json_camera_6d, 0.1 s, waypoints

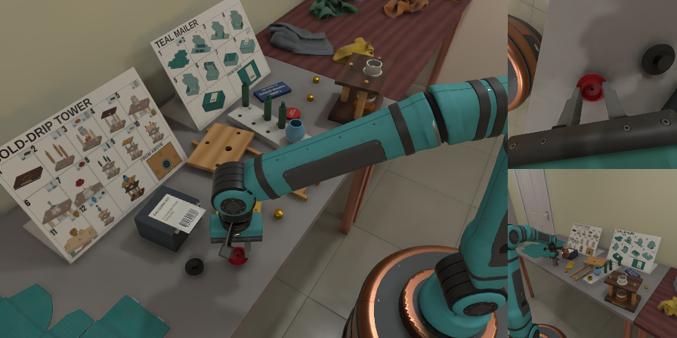R -38 193 914, 0 70 72, -100 4 -3, 32. Camera 821, 0 -70 -72
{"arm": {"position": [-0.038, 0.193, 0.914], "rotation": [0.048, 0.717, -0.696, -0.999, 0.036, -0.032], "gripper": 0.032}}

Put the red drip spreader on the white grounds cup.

{"arm": {"position": [-0.030, 0.175, 0.911], "rotation": [0.057, 0.716, -0.696, -0.998, 0.040, -0.041], "gripper": 0.000}}
